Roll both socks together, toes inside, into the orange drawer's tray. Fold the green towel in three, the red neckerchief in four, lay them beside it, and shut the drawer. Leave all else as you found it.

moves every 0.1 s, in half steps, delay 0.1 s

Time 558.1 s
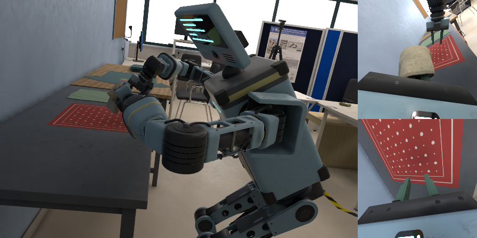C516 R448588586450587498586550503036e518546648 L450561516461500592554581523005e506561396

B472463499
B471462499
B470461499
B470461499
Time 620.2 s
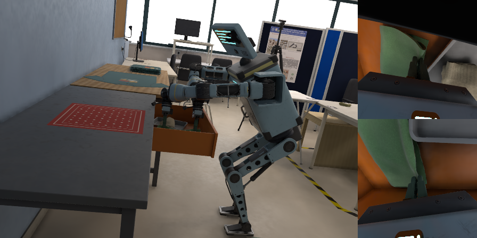C516 R544648696501595469497531595004e536561781 L491646690501595469496531595004e543574655

hold
hold
L500500500497500499500
R499500498
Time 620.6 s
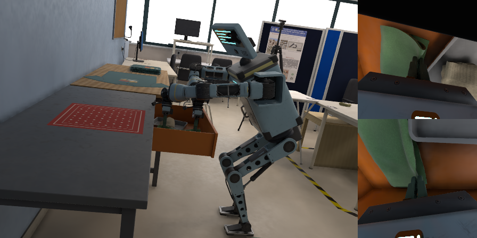C516 R544648696501595469497531595004e536561781 L491646690501595470496530595004e543574654

hold
R498500501
hold
R500500500
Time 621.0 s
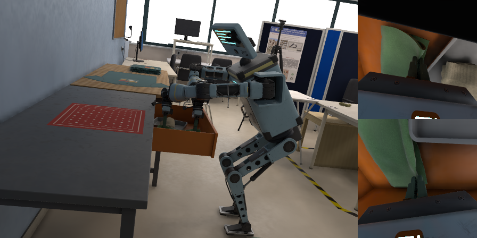C516 R544648696501595469497531595004e536561781 L491646690501595469496531595004e543574655

hold
R500500500500500500516 L500500500500500500516
R500500500
hold
